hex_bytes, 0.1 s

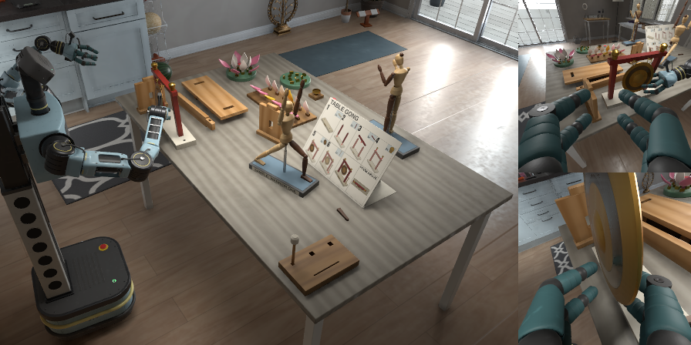R -452 1140 1887, -17 50 85, 98 14 12, 17, tips 19 -16 131, 19 17 131, -19 19 131, -19 -17 131. L -755 935 2037, 91 37 15, 17 0 -99, 34, tips 18 25 131, 19 -25 131, -19 -25 131, -19 25 131. Base. Camera 1266, 1 62 79, 100 -1 0

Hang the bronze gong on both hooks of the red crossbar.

7E581281C7BB80F7E9D9D800800800800800800800800800800800800800800800800800800B0C800800800800800800800800800800800800800800800
